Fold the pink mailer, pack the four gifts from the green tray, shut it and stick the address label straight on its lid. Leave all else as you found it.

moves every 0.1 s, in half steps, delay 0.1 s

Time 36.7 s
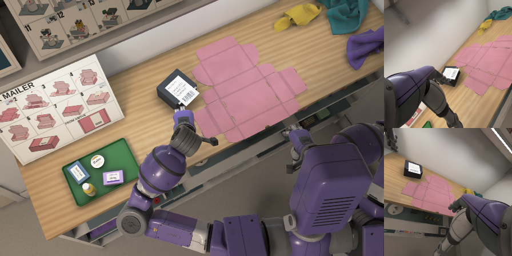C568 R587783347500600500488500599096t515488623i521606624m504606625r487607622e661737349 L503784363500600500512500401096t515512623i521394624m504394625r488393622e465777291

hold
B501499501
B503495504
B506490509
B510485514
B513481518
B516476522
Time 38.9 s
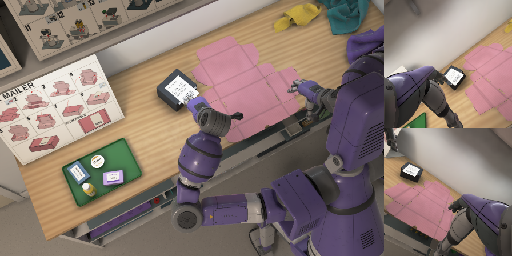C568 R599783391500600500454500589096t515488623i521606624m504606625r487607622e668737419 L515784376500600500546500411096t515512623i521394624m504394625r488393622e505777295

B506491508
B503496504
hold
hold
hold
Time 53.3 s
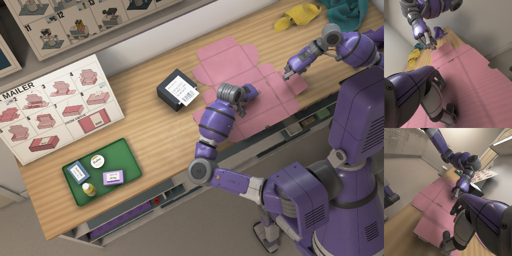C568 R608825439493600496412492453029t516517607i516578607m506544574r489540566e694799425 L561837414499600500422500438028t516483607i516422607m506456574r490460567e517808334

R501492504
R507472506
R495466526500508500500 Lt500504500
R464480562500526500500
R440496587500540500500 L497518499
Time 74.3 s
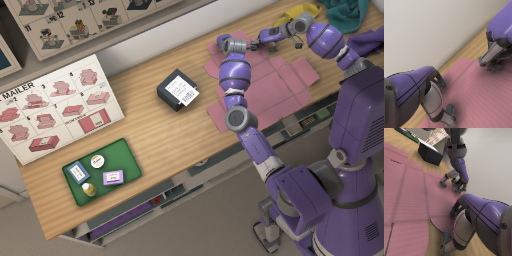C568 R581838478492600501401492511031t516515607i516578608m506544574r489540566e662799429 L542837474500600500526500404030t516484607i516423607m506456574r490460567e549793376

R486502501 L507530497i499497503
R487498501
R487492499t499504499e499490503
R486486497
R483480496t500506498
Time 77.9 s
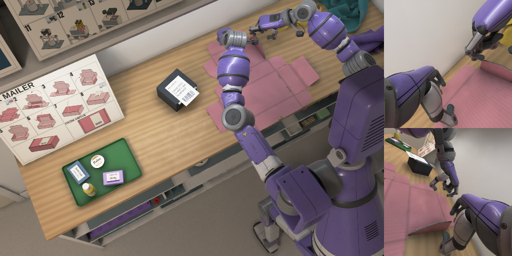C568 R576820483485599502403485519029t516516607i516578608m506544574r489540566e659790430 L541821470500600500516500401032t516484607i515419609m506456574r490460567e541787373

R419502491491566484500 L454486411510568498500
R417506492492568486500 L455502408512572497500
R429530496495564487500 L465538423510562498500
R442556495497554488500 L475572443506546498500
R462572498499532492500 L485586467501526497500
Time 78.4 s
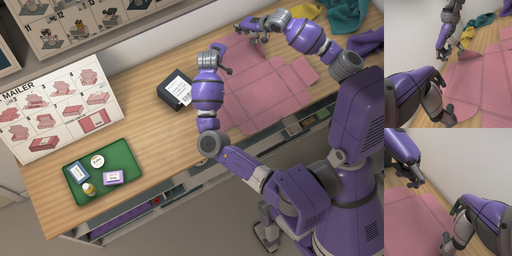C568 R558826481499600500428499569029t516516607i516578608m506544574r489540566e639786426 L531826449502600508462508408030t516484607i516422608m506456574r490460567e525799353

R487568499 L494574490
R500552500500502500500 L500542500500502500500
R500532500 L502514499
R499522498499500498500
R501520497
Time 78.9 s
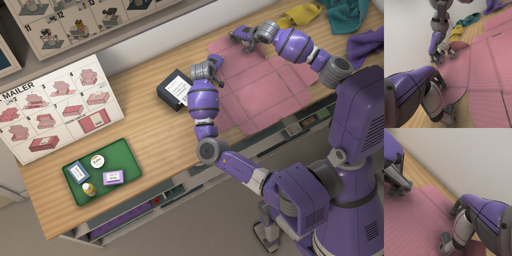C568 R556838481500600500431500573029t516516607i516577607m506544574r489540566e636790423 L530836448503600508458509410029t516484607i516422608m506456574r490460567e525804351

R502524499497500497500
R502528499
R502528499497500497500
Ri500500501
Rt501499500
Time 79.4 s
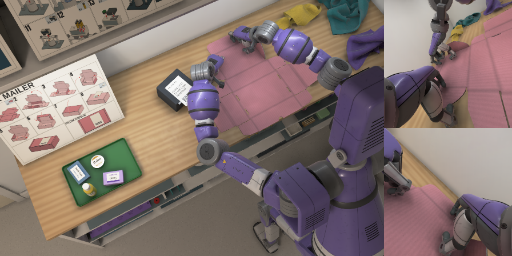C568 R556838481501600499432502573029t516517607i516578606m506544574r489540566e634790423 L530836447503600508458509410029t516484607i516422608m506456574r490460567e525804351

hold
Ri500500502 L500504504
L499512507499498498500
Rt501498500 L499518507
L498514505497498499500
R501528497i500500503 L500508504
R500528496t501498501 L503506514
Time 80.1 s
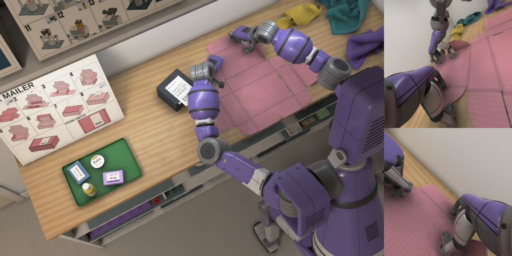C568 R556838481501600499432501573029t516517607i516578607m506544574r489540566e634790423 L530837448504600507459508409029t516484607i516422608m506456574r490460567e526804352

R500528494 L509504522
R499528492 L508504520
R498528490 L507506519502500499500
L507508517
Lt498495498
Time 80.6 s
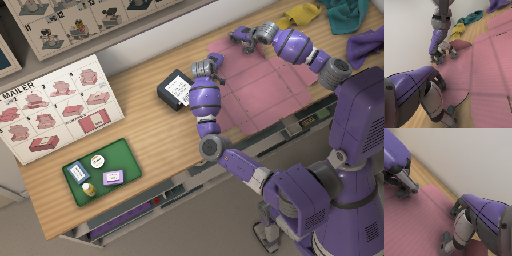C568 R556838481500600499432501573029t514517607i516578607m506544574r489540566e635791423 L531837450504600507460508409034t518488608i516422608m506456574r490460567e528803355

Rt503497500 L507502512t497493498
L508494510t497493497
Rt504497500 L511486511t497492497
L513482512t498492496
L513484512t499491495
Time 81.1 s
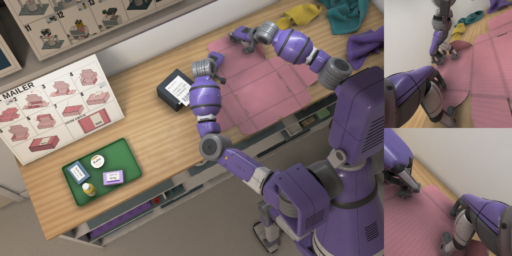C568 R556838481501600499432501573029t515516607i516577607m506544574r489540566e635791423 L532835451504600507460508409033t515487609i516422608m506456574r490460567e527802355

R500528494 L510490509e499490503
R504528499t504497500i500501503 L489508489t501501500e488498486
R504528500 L476520473t502505502
R504528500i499502503 L481526480
L492522497
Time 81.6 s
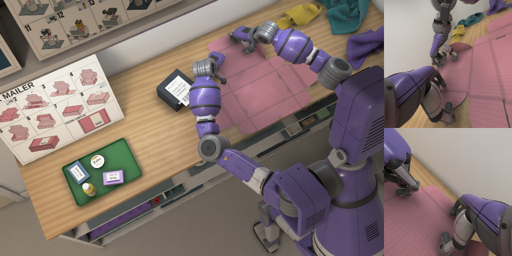C568 R556838481500600499431501573029t516516607i517577607m506544574r489540566e635790423 L531836448504600508460509409028t516482606i516422608m506456574r490460567e525803352

L501516508
L504506511t500501500
R503528497t502498500i498503503 L506504515
R500528496 L506504519
R500528494 L505504517
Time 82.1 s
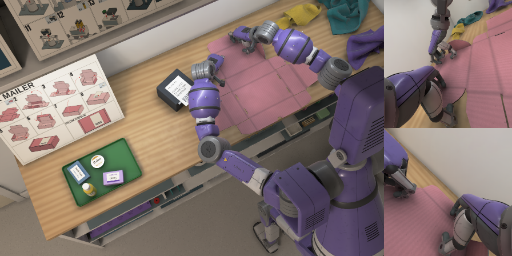C568 R556838481500600499431501572030t516516607i516577607m506544574r489540566e635790423 L531837450504600508459509409030t516484607i516422608m506456574r490460567e527803354

Ri499504503 L505504513t499499500
R500528494 L504500511
L506494510t498497499
L508486510t498496499
L511480511t498495498
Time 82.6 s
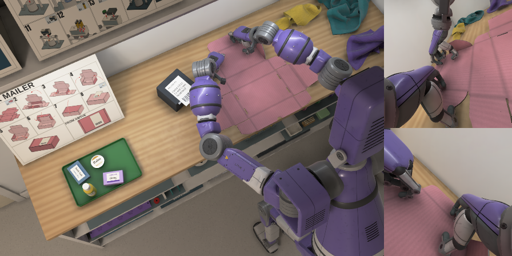C568 R556838481500600499432501573030t516516607i516577607m506544574r489540566e635790423 L532837451504600507460508409033t516487609i516422608m506456574r490460567e527802355

L513478510t499494497
Ri499504503 L517476510
R500528496 L522478511t500493496
L525484514t501493496
R501528497 L526490517t502493496
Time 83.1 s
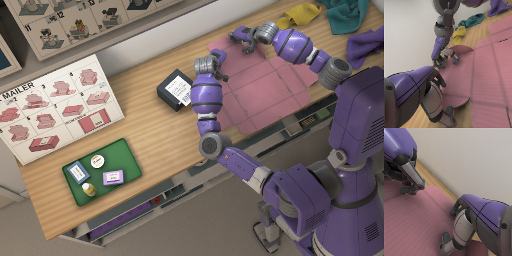C568 R556838481500600499432501573030t516516607i516578607m506544574r489540566e635790423 L534831451503600508460508409031t514485608i516422608m506456574r490460567e527800356

L530496520
R502530499 L530504520
R503530501t501498500 L524508523t500499499
Ri499504503 L506514536509500496500t499501500
L493518552516500491500t498502500
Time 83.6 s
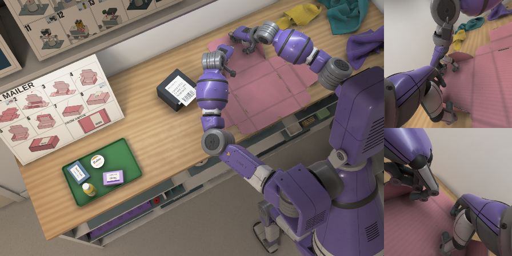C568 R556838481500600499431501573030t517516607i516578607m506544574r489540566e635790423 L541828455504600508459509409025t518479605i516422608m506456574r490460567e530799360

L499524546512500493500t497503500
Rt500498500 L516518530t499504501
L522520517
Rt499498500 L518524512t500502501
L513524510
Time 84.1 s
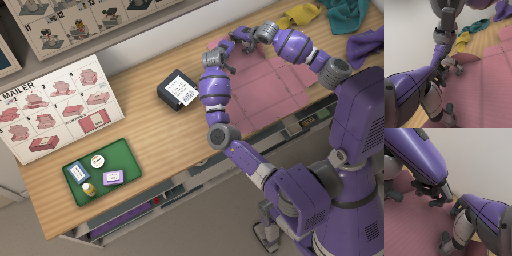C568 R556838481500600499431501573030t517516607i516578607m506544574r489540566e635790423 L543833464508599515460517410029t516483607i516422608m506456574r490460567e536801364

L506520509t500501500
Ri499505503 L502514506
Rt499498500
Rt498498500
hold
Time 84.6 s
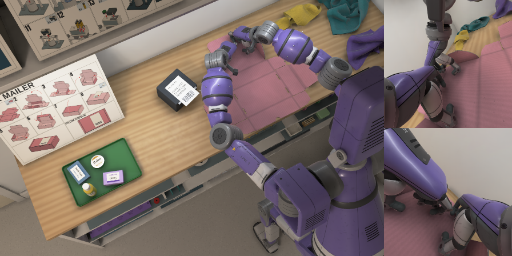C568 R556838481500600499432501573030t517516607i516578607m506544574r489540566e635790423 L545836465507598516460517410030t516484607i516422608m506456574r490460567e537802364

L496500501
L488486498
Rt498498500 L480472493
Rt497498500 L469472487
R504526499 L460476481
R504508499 L457472478
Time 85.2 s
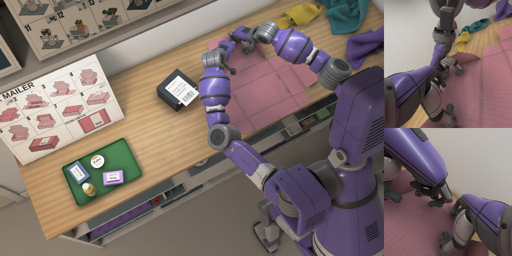C568 R556838481500600499432501573030t516516607i516578607m506544574r489540566e635790423 L540830462507598516460517410030t516484607i516422608m506456574r490460567e533800362

R506488498499496496500 L457464478
R520476486499476498500t500501500e540492519 L456458477e472474483
R537472468498456501500t502501500i500501500 L457456468500506500500
R549482457498442501500i501497498 L482470438497528503500
R551494454498438501500t501501500i501496498 L512488411493550505500
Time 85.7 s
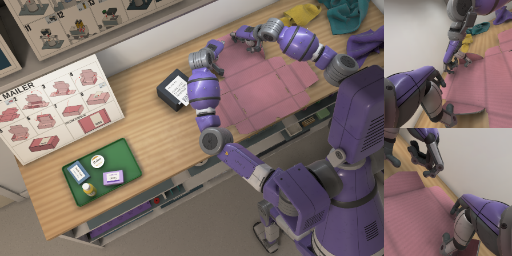C568 R561833476501600499418502557032t515515607i515582610m506544574r489540566e648791428 L529820454508599515456517412030t516484607i516422608m506456574r490460567e525795356

R551500454498436501500 L521496397491562506500
R552500453498436501500i500498499 L523506396491562506500
R553500455498436501500 L519538419493550503500
R553500455498434501500 L514574443494536502500
R551500454498434501500 L508582471496518500500
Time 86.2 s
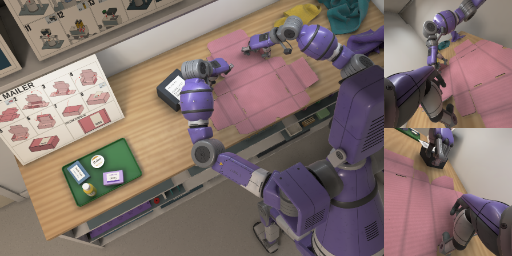C568 R575832464501600500400501501030t516516607i516578608m506544574r489540566e662796429 L534824429507600506419510443030t516484607i516422608m506456574r490460567e521801346

R549504455498438501500e526506500 L503568490497506499500
R540512465498452501500e520504501 L502540499
R527520476498466501500
R514522488498482501500
R505522496
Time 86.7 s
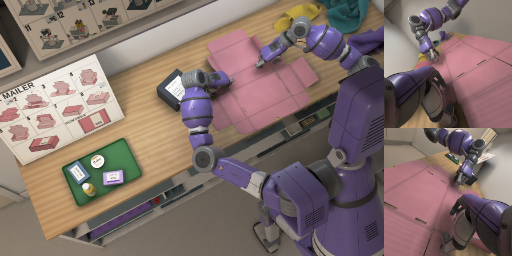C568 R585835455500600500409500458030t516516607i516578608m506544574r489540566e667798429 L535836427508600504416509447030t516484607i516422608m506456574r490460567e522805345

R502522499500500496500
R500520500
R500522500500500496500
R503526501
R503528501
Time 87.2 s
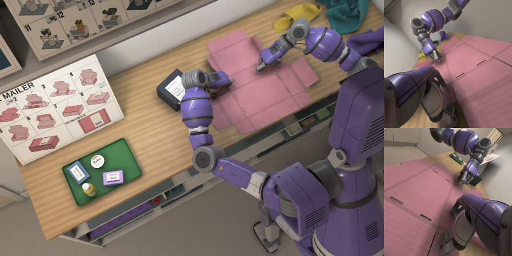C568 R586838455501600501409502458029t516516607i516578606m506544574r489540566e666798429 L535836427508600505416509447030t516484607i516422608m506456574r490460567e522805345

hold
Ri500500502
Rt501499500
R502524499 L499498503
R502506499 L499472503e492480501
R499486503499504498500i500500503 L499444507500498500500
R483472517499522498500t500499500 L494422524500484500500
R464470534500544500500i500499500 L490422545500466500500
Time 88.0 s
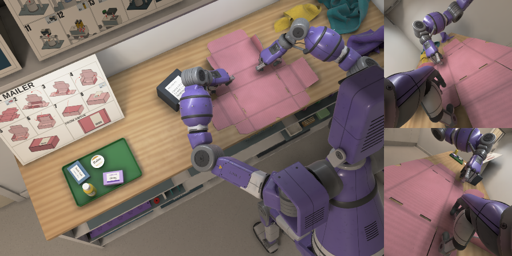C568 R585836456502600501408503460030t517516607i516578609m506544574r489540566e665797429 L535828428508600505417509445030t516484607i516422608m506456574r490460567e520800347

R451482543501558502500 L482448574500448500500
R448494547501562502500i500500499 L479490588501440502500
R447500549501566502500e468486500 L481536581501444502500
R448500547503564501500e463484500 L484572558501458502500
R446498548503564503500e454484497 L491582532501476502500
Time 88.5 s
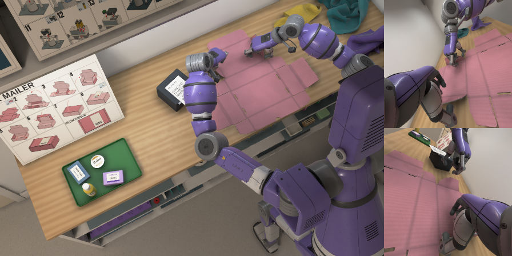C568 R572833468502600499401502514030t516516607i516578608m506544574r489540566e657793429 L530824447505600507450508414030t516484607i516422608m506456574r490460567e525797355

R446500548503564503500 L497574510
R447500549503566501500 L500546500
R448502547503564501500
R457508537503550501500
R472518526503534501500
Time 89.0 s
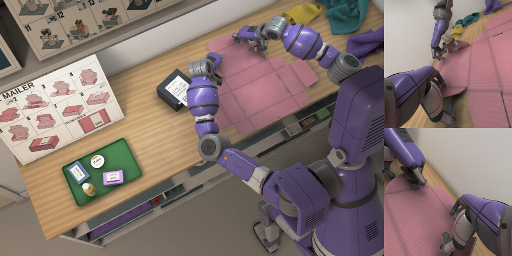C568 R558833480501600499425501566030t516516607i516578608m506544574r489540566e638788425 L529836450503600507456508411030t516484607i516422608m506456574r490460567e527802354

R486524514503518501500
R496522506
R500522500
R502520499499500498500
R501524497496500495500
